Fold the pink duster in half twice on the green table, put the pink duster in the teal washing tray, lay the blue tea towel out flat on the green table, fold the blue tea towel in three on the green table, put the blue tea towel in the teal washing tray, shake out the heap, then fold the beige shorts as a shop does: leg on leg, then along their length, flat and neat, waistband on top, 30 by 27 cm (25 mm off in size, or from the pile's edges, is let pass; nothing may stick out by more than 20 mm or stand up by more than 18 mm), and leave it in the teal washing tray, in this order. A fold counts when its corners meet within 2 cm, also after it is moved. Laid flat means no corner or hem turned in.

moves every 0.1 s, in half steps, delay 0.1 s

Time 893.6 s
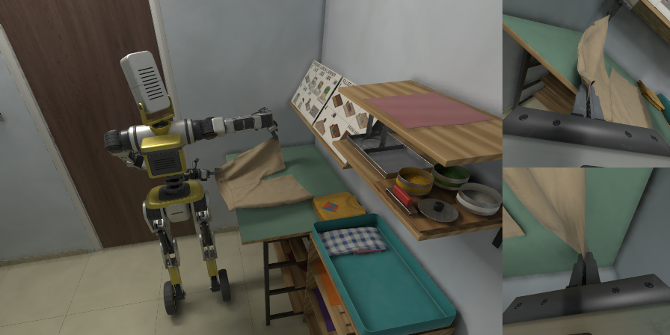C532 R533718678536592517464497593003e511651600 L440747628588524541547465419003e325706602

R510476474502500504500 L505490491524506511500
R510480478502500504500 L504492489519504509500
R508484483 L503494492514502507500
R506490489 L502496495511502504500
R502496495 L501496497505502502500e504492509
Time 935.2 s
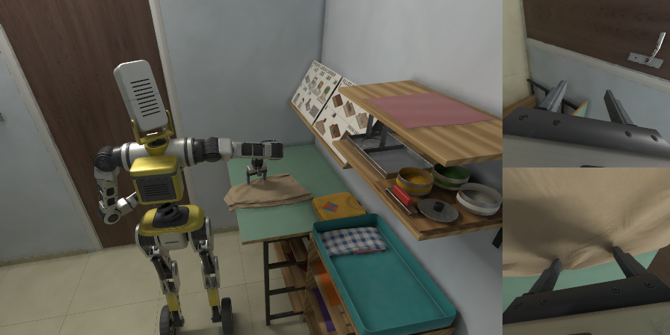C532 R496757614493598519407500464096e520667545 L371734603492547588496412547070e321722509

R502426490501500502500
R500422485503500501494
R499422478503500501500
R500424474503500501497
R500424474
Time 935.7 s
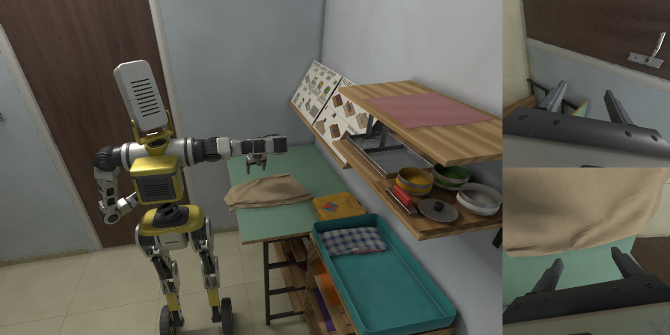C532 R497736610492597521407501464087e524656537 L371734603492547588496412547070e321722509

R499422477501500502495
R497420482501498502500
R494420487503498501495
R493420490503500501500
R492422491503500503496
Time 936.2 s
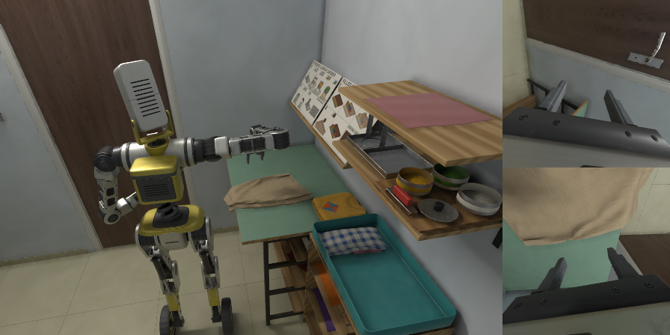C532 R496714605491597523407501463077e525644527 L371734603492547588496412547070e321722509

R491430493
R491438495503500501500
R494452496
R495466498
R496482500
